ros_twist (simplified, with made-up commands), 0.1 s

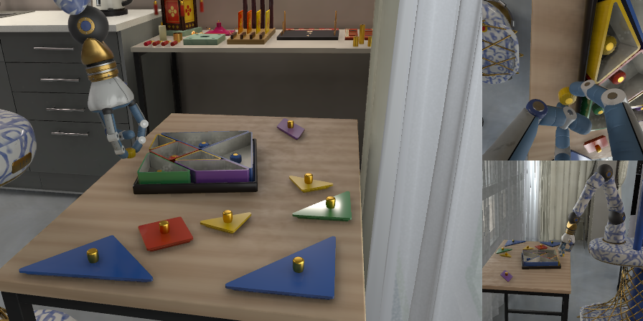R 399 138 49, 19 -6 -98, 92 -33 20, 27, tips 0 26 109, 17 9 146, -17 10 146. Base. Camera 830 -704 409, -20 90 -40, 98 20 -3

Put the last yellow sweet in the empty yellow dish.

twist: {linear: {x: 0.100, y: 0.001, z: 0.069}, angular: {x: -0.01, y: 0.03, z: -0.64}}
gripper: {position: 0.013}
thumb: {thumb_x: 0.000, thumb_y: 0.000, thumb_z: 0.000}
index: {index_x: 0.000, index_y: 0.000, index_z: 0.000}
middle: {middle_x: 0.000, middle_y: 0.000, middle_z: 0.000}
cmd_vel: {linear: {x: 0.000, y: 0.000}, angular: {z: 0.00}}
